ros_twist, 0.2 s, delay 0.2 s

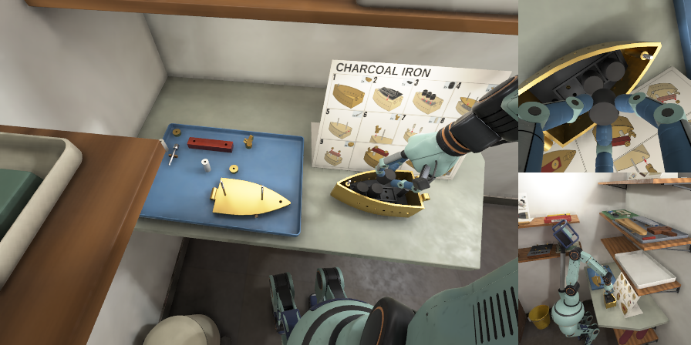R 291 -150 123, 15 19 -97, 94 29 20, 28, tips 0 -23 146, 18 10 146, -20 11 146. Base. Head -7 59. Camera 48 202 597, 51 -6 -86, -11 -99 0

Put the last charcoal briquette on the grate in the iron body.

twist: {linear: {x: -0.018, y: -0.045, z: -0.022}, angular: {x: 0.11, y: 0.10, z: 0.06}}
gripper: {position: 0.013}
thumb: {thumb_x: 0.000, thumb_y: 0.000, thumb_z: 0.000}
index: {index_x: 0.000, index_y: 0.000, index_z: 0.000}
middle: {middle_x: 0.000, middle_y: 0.000, middle_z: 0.000}
cmd_vel: {linear: {x: 0.000, y: 0.000}, angular: {z: 0.00}}
head: {pan: 0.00, tilt: 0.00}
